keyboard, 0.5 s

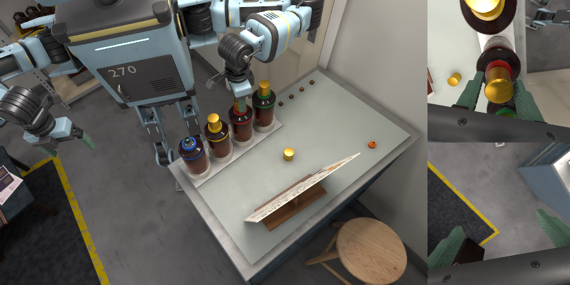R -515 624 388, 0 100 0, 99 0 13, 110. L -8 672 551, 0 100 1, -25 -1 97, 45. Base. Camera 910, -12 85 51, 99 14 0

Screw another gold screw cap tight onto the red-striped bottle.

L> a1 x45
